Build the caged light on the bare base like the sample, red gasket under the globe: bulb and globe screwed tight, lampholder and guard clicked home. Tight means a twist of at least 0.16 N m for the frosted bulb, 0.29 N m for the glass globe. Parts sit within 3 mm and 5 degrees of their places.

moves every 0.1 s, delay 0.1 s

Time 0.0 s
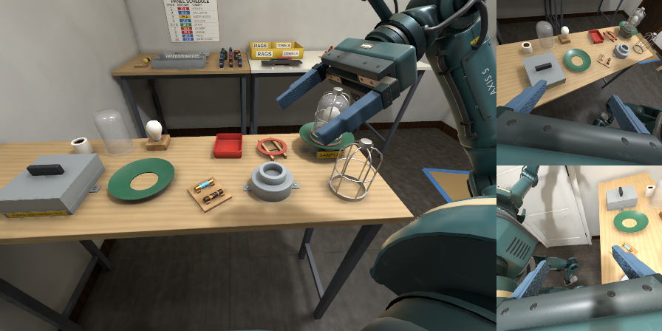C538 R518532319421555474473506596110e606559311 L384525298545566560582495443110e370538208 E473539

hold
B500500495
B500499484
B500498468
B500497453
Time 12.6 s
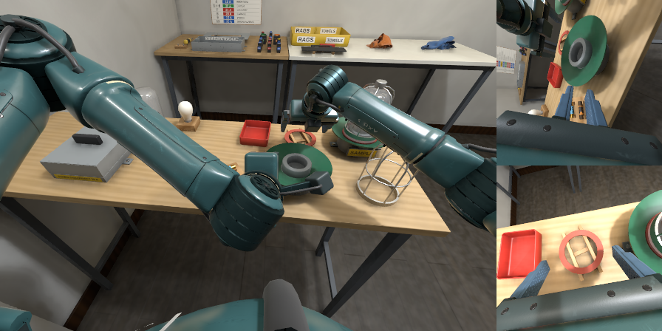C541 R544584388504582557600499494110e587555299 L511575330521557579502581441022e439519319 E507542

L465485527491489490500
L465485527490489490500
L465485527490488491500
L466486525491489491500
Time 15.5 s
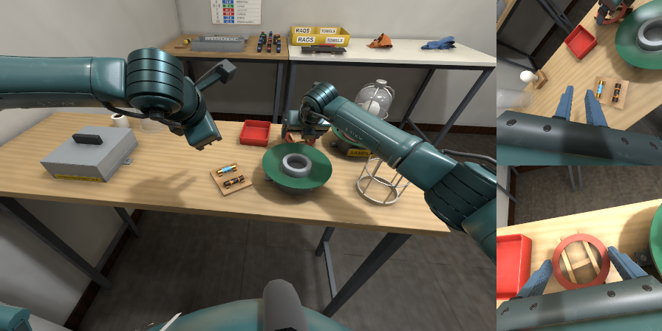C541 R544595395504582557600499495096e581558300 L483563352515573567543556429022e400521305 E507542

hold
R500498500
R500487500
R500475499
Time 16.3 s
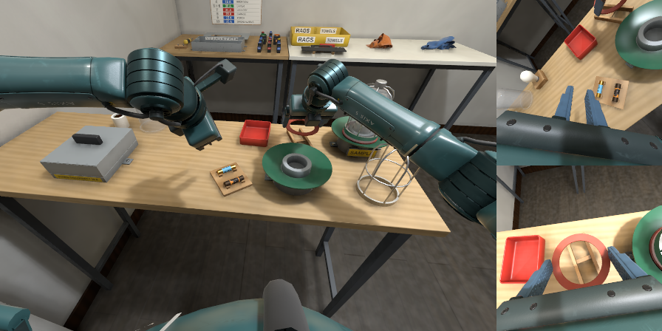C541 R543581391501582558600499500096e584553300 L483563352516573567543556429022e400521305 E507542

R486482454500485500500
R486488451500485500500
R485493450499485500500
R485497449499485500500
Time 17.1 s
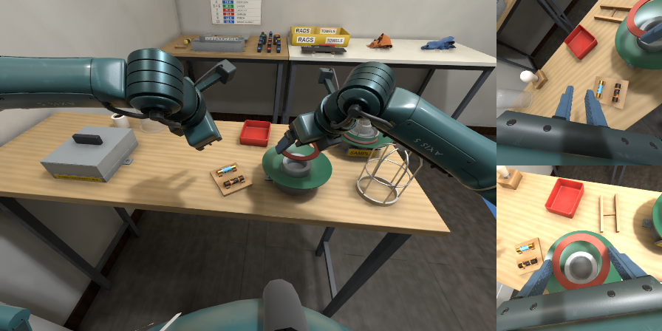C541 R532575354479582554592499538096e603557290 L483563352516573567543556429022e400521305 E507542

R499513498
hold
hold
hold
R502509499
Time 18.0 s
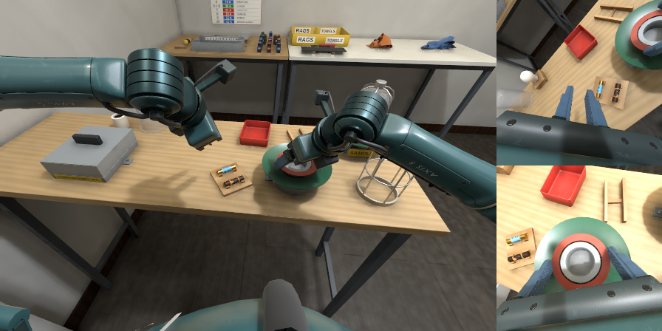C541 R532584352478582553592499539096e605562286 L483563352515573567543556429022e400521305 E507542

hold
hold
hold
R500500500500499500508
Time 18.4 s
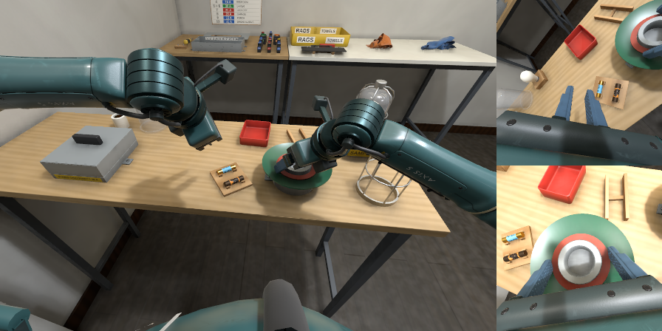C541 R532586352478582553592499539096e605563286 L483563352515573567543556429022e400521305 E507542

hold
hold
hold
R500494499500501500506
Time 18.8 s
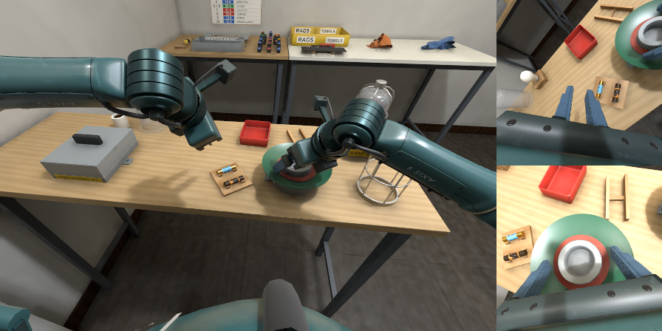C541 R532586352478582553592499540104e605563286 L483563352515573567543556429022e400521305 E507542

R501484499
R501473495500500500500
R502466488499499499500
R501466477496499498500
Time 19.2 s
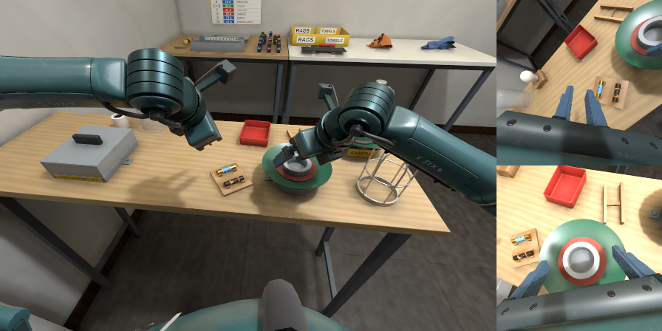C541 R532578350478582553592499539110e605560287 L483563352515573567543556429022e400521305 E507542

R498470466493499497500
R497476464492499497500
R497483472494499497500
R498490483496499498500
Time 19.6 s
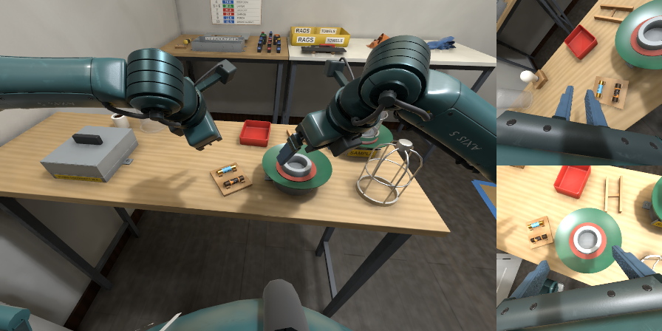C541 R532566337481587545591499541110e605553289 L483563352516573567543556429022e400521305 E507542

hold
R500500498
hold
R500500500
B504499500
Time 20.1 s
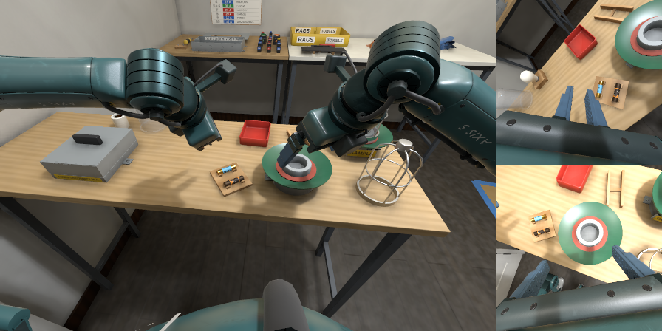C541 R531564334481589542591499541110e604551290 L483563352515573567543556429022e400521305 E507542

B514497501
B528493501
B542489501
B552486501
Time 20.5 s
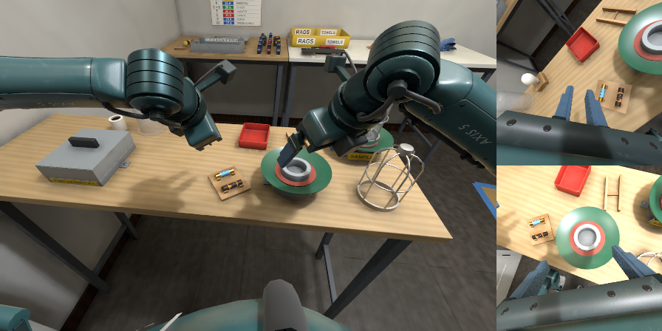C541 R531564334481589543591499541110e604551291 L483563352516572567543556429022e400521305 E507542

B556486502
B556486502
B552487502
B543489501
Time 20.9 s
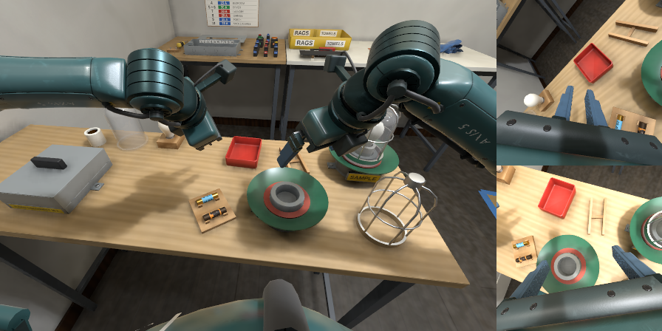C541 R531564334481589542591499541110e604551290 L483563352515573567543556429022e400521305 E507542

B530492501
B515496501
hold
hold
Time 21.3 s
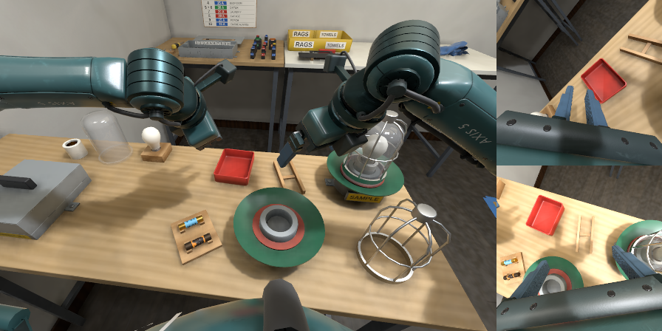C541 R531564334481589542591500541110e604551290 L483563352515573567543556429022e399521304 E507542

hold
hold
hold
hold
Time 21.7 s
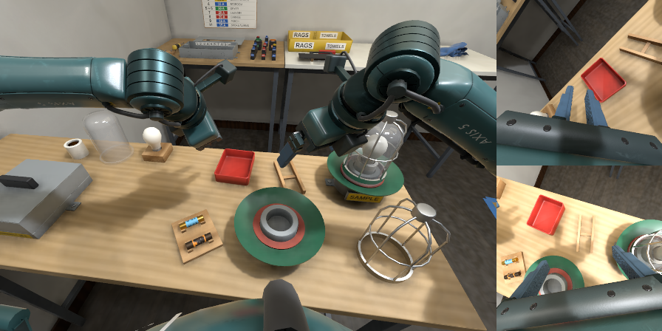C541 R531564334481589542591499541110e604551290 L483563352515573567543556429022e400521305 E507542

R504485504500502500500e500488502 L484500505499497498500
R510471509501505500500e504473501 L467500510497495496500
R516464515502507500500e506470499 L455498512496493494500
R523466521502508500500 L451496512497492494500
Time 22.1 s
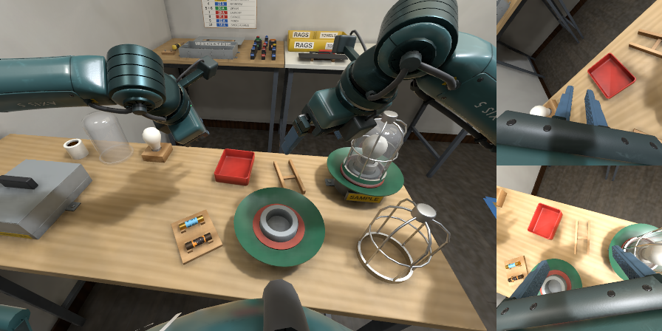C541 R535554337484588545593499536110e606542290 L471563355515574565550551430022e391524298 E507542

R530471527501508501500 L449495512497491494500
R534477529501508501500 L449495511496491493540
R536481531502508500500 L449494509496492493540
R536483532502508500500 L449493507496492494540
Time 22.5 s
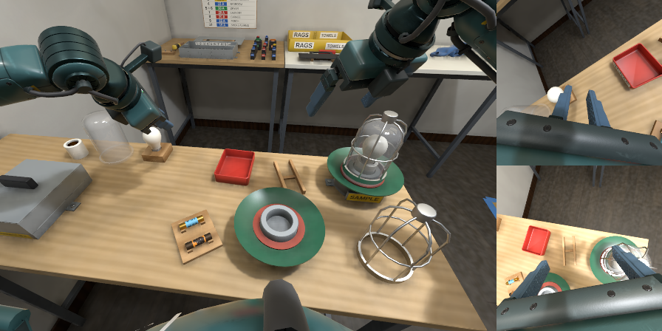C541 R549544350488587548597499524110e608537289 L449560360515576563564542435036e379529284 E507542

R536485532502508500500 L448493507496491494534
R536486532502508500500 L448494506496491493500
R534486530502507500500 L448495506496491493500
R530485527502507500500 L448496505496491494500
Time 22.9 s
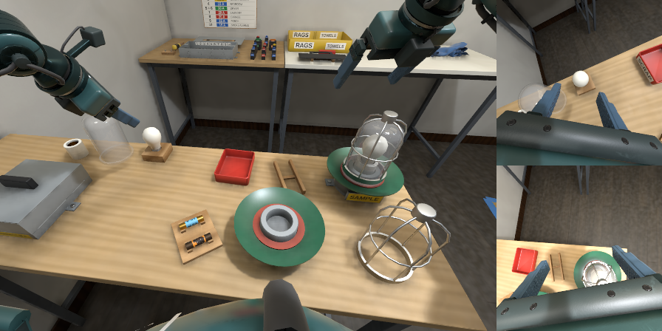C541 R563538361493586550599500514110e608534288 L430558363515578560574532441068e374532275 E507542

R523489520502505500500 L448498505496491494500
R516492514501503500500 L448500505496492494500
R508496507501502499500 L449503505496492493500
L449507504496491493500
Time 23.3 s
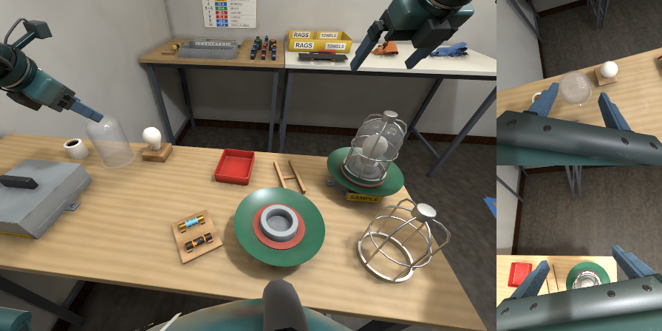C541 R572534369496585552600499508110e606530289 L405557366515581557584519450070e371535267 E507542

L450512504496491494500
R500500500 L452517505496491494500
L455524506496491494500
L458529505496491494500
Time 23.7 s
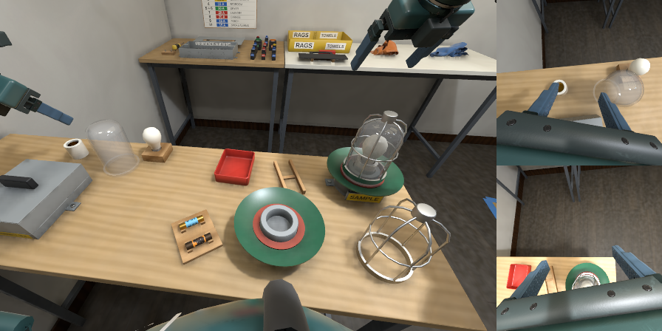C541 R572534369497585553600499508110e607530289 L386563368516583554591509459070e370536265 E507542

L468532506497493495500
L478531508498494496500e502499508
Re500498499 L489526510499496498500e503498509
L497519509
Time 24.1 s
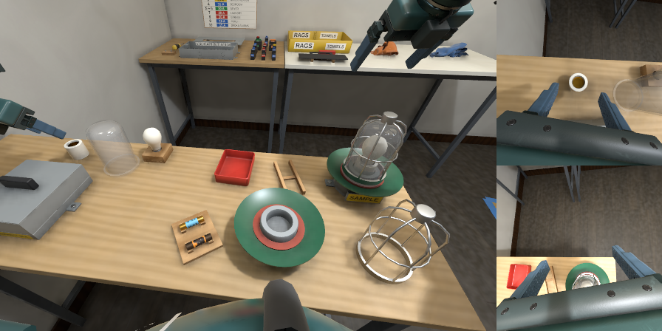C541 R572534369497585553600499508110e607531289 L374577371517584552595500469070e371537267 E507542

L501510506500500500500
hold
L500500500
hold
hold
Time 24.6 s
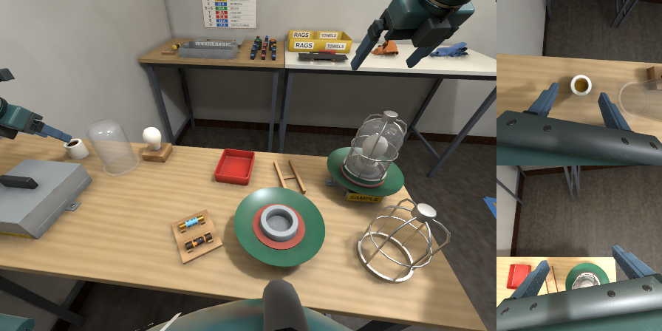C541 R572534369497585553600499508110e607530289 L374580373517584552595500469070e372536270 E507542

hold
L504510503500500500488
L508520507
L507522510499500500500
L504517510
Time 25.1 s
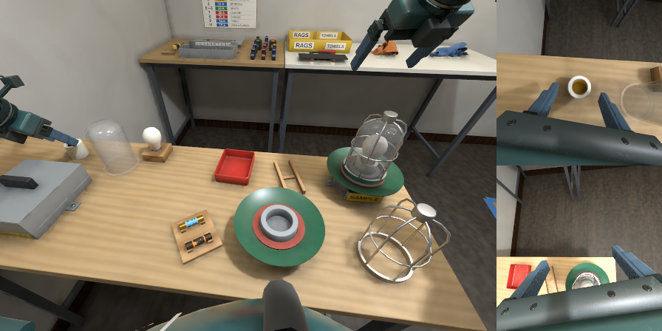C541 R572534369497585553600499508110e607530289 L376585375517584552595500469070e372537271 E507542

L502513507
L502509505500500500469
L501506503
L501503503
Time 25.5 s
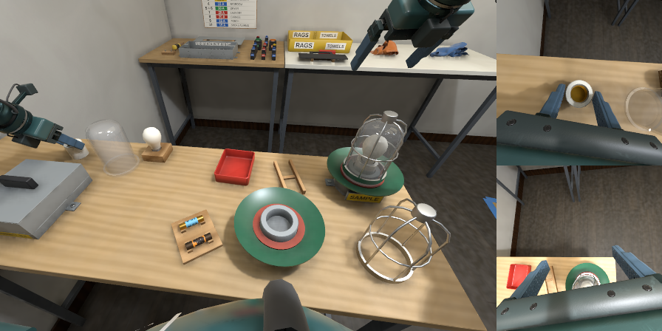C541 R572534369497585553600499508110e607530289 L377590378517584551595500469045e374538275 E507542

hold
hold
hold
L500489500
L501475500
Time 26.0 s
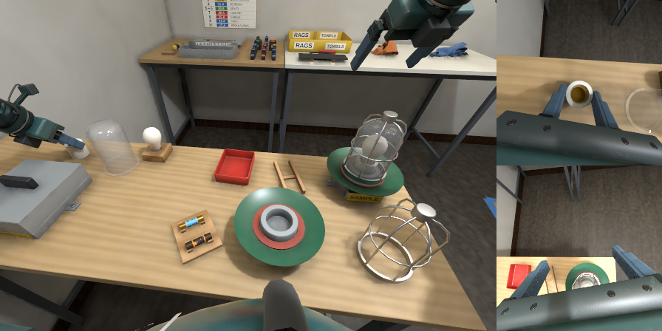C541 R572534369497585553600499508110e607530289 L377590379517584551595500469044e374538276 E507542

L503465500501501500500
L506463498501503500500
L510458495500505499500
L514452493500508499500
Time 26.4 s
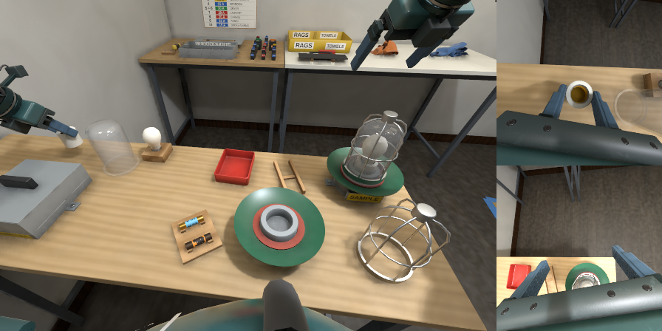C541 R572534369497585553600499508110e607530289 L378578378518584551594500467044e374536275 E507542

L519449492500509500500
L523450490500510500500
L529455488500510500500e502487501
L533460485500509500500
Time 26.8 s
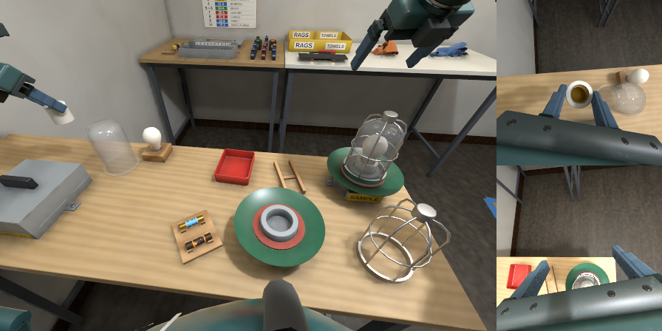C541 R572534369497585553600499508110e607530289 L386557374524584548589500455044e374532275 E507542

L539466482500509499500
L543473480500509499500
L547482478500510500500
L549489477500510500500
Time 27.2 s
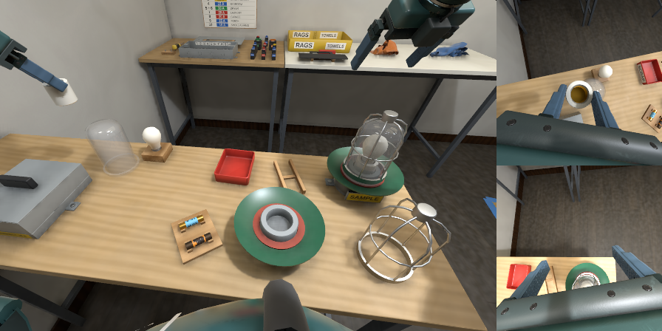C541 R572533369497585553600499508110e607530289 L402542367531584545583500444044e374528274 E507542

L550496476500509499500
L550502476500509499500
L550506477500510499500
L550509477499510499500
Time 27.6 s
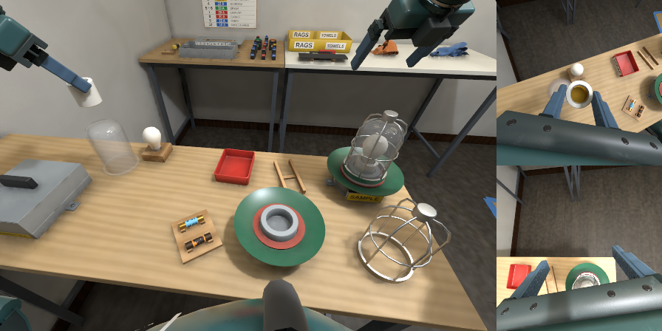C541 R572533369497585553600499508110e607530289 L423539356536584541574500433044e374528273 E507542

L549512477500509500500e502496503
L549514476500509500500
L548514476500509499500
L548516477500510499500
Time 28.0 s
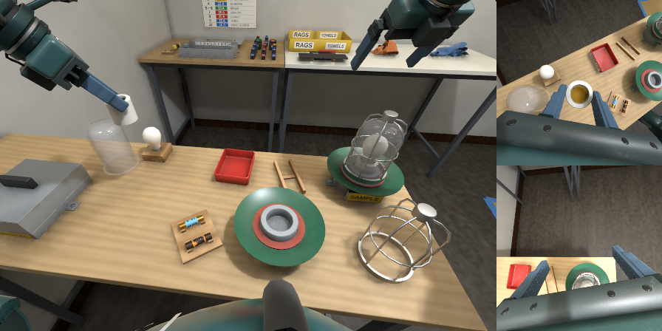C541 R572533369497585553600499508110e607530289 L444545346542584535564500423044e374527275 E507542

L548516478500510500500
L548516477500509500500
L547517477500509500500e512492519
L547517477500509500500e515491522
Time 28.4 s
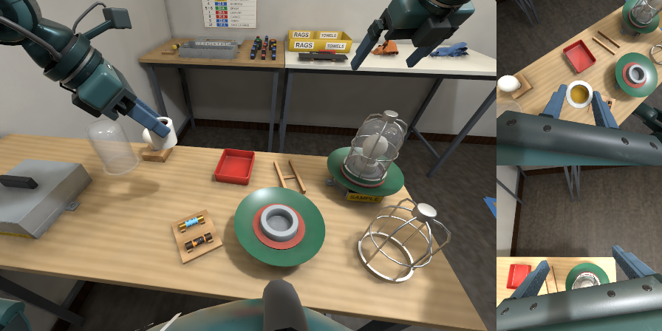C541 R572533369497585553600499508110e607530289 L465552335546584529553500415044e378526281 E507542

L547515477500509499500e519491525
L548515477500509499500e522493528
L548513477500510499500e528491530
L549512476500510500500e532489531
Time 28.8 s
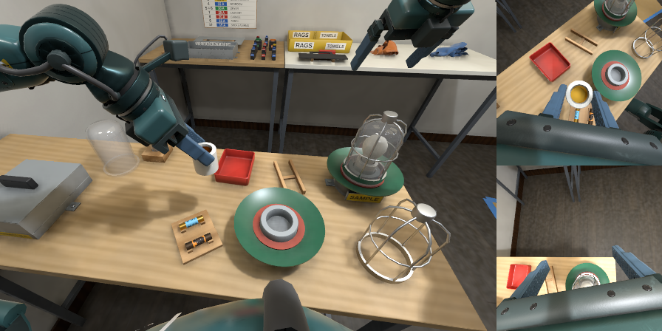C541 R572534369497585553600499508110e607530289 L485559325550584522541500409044e386523292 E507542

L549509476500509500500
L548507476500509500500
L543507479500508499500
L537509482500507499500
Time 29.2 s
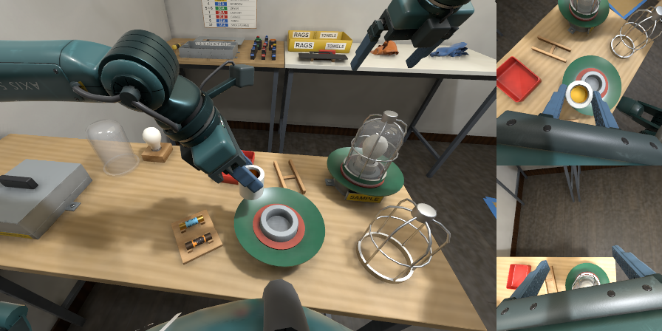C541 R572534369497585553600499507110e607530289 L506564315552584515527500404044e402518305 E507542

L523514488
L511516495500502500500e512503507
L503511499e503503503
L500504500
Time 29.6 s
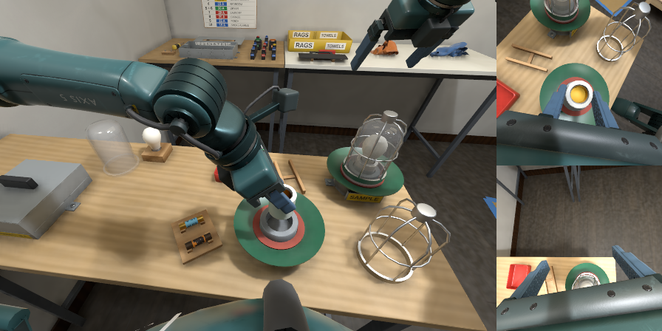C541 R572534369497585553600499508110e607530289 L517569309553584511521500402044e413518312 E507542

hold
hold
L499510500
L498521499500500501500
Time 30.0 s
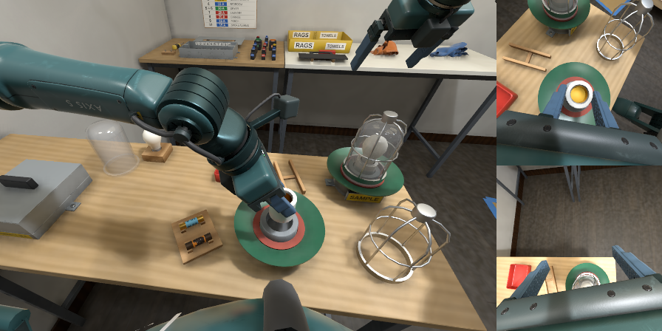C541 R572534369497585553600499508110e607530289 L517571309553584511520500402044e413519312 E507542

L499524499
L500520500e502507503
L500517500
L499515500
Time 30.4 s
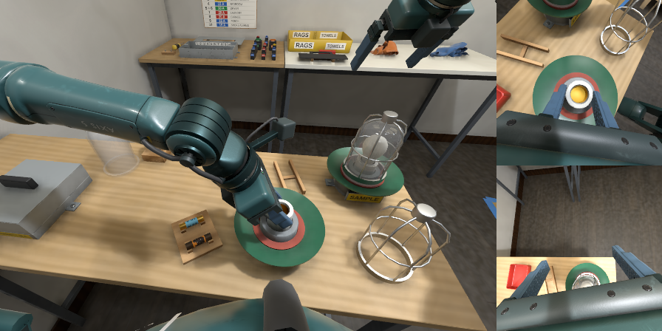C541 R572534369497585553600499508110e607530289 L517580309553584511520500402044e414523313 E507542

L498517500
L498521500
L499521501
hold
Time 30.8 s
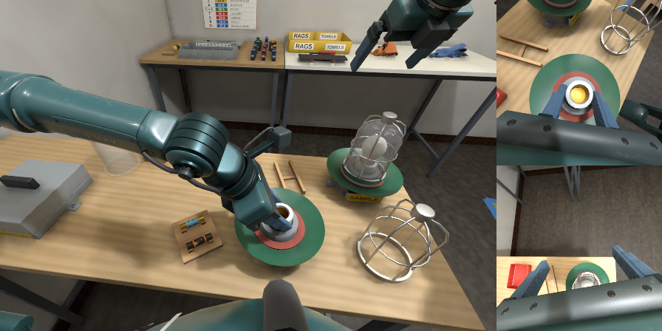C541 R572534369497585553600499508110e607530289 L517582309556582512521500402045e413525314 E507542

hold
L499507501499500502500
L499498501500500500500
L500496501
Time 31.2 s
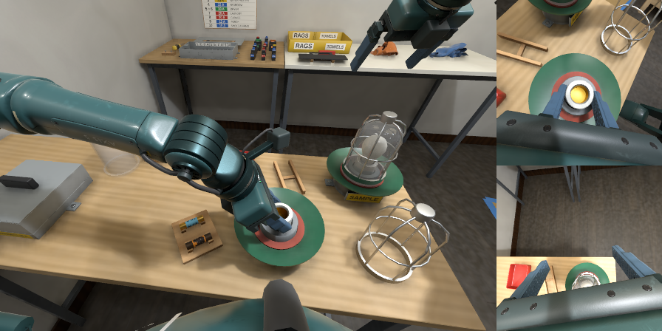C541 R572534369497585553600499507110e607530289 L517582309556582512521500402044e412525314 E507542

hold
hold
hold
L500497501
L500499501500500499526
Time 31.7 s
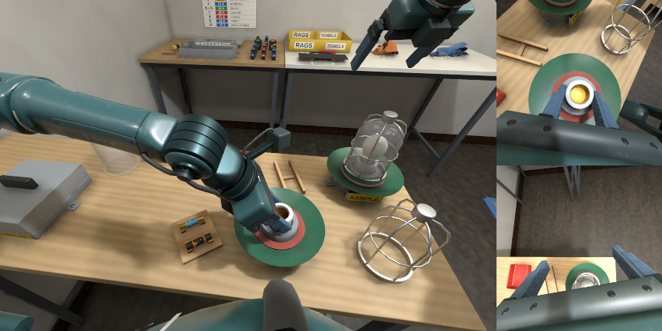C541 R572534369497585553600499508110e607530289 L517582308555582512521500402044e413525313 E507542

hold
L499500500500500500500
hold
hold
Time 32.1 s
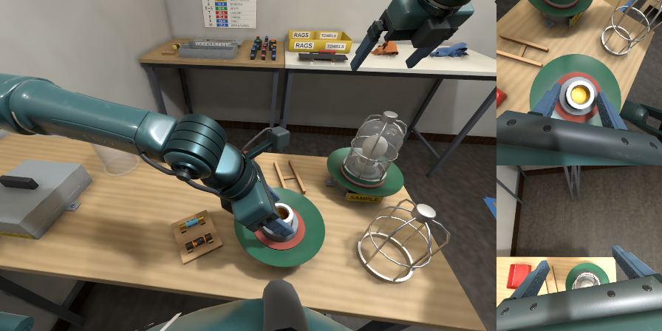C541 R572534369497585553600499508110e607530289 L517582309556582512521500402067e412526313 E507542

hold
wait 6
L499498500
L492488498
L482478498500500501500e481486487
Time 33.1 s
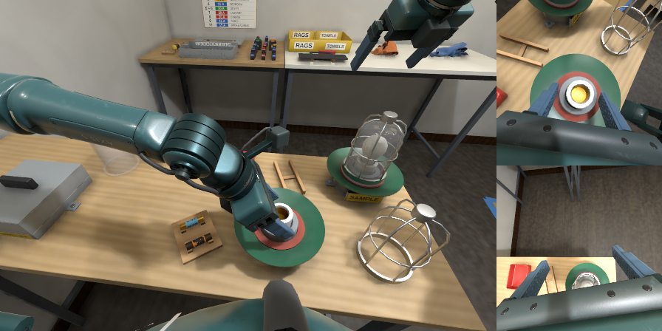C541 R572534369497585553600499508110e607530289 L516581309556582512521500402070e412526313 E507542

L472477508499499503500e474488482
L466483519498498505500e472493480
L462490529497498507500
L460495535497498509500
